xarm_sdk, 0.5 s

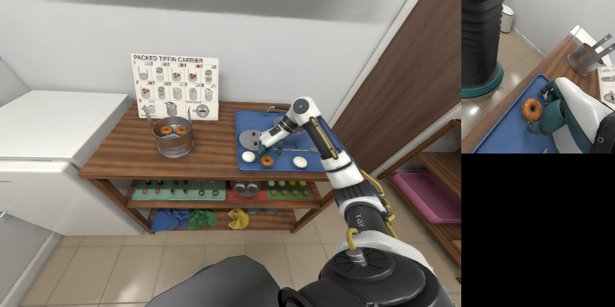R 438 -380 40, -10 -4 -99, 23 97 -6, 41, tips 15 8 124, 15 85 125, 7 43 74, -10 40 66, -22 39 59. Base. Head -25 40. Camera 135 -41 508, 60 -32 -73, -42 -91 6
arm.set_servo_cartesian([438.0, -380.5, 40.3, -176.6, -5.0, 166.7])
arm.set_gripper_position(361)
arm.move_thumb(15.2, 8.5, 124.3)
arm.move_index(14.8, 85.2, 125.2)
arm.move_middle(6.5, 43.2, 73.8)
arm.move_ring(-9.9, 40.0, 66.1)
arm.move_little(-21.7, 38.9, 59.5)
base.move(0.0, 0.0, 0.0)
head.move(-25.1, 40.0)

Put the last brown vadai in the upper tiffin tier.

arm.set_servo_cartesian([438.7, -380.8, 22.6, -176.5, -4.9, 166.7])
arm.set_gripper_position(359)
arm.move_thumb(15.2, 8.7, 124.3)
arm.move_index(14.8, 84.8, 125.2)
arm.move_middle(6.6, 43.3, 73.5)
arm.move_ring(-10.0, 40.1, 65.8)
arm.move_little(-21.3, 39.3, 59.2)
base.move(-0.1, -0.1, 0.0)
